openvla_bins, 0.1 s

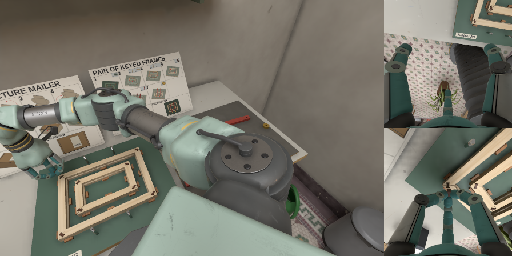R -470 149 609, 1 68 73, 70 51 -49, 2, tips 0 -8 146, 10 7 147, -6 3 146. L -416 232 246, 0 72 70, 42 -63 65, 142, tips 0 82 147, 71 -41 147, -71 -41 147. Base. Head -65 44. Camera 619, 0 -72 -70

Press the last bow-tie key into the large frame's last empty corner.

128 131 131 128 129 127 0 128 128 128 128 128 128 128 128 128 128 128 128 128 128 128 255 128 128 128 128 128 128 128 128 128 128 128 128 128 128
